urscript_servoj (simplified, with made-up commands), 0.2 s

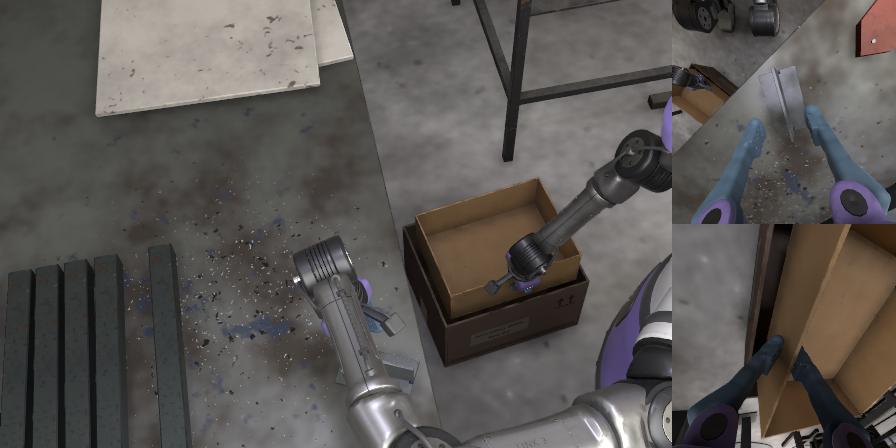R joints 47 8 -118 43 -128 42 16, 458 -183 270, 20 -18 -96, 79 -55 27, 4. L joints -50 124 53 99 120 -91 -126, 443 341 846, -20 -7 -98, -34 94 0, 50. Torso joints 22. Camera 18 786 2093, 40 -39 -83, -79 -61 -9
right: servoj([0.8127, 0.1386, -2.0524, 0.7419, -2.2312, 0.7275, 0.2810])
right: rq_move(246)
left: servoj([-0.8809, 2.1719, 0.9203, 1.7223, 2.1009, -1.5898, -2.1969])
left: rq_move(128)
set_torso([0.022])

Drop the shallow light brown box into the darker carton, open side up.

right: servoj([0.7521, 0.0704, -2.0415, 0.5758, -2.2006, 0.6701, 0.2103])
right: rq_move(254)
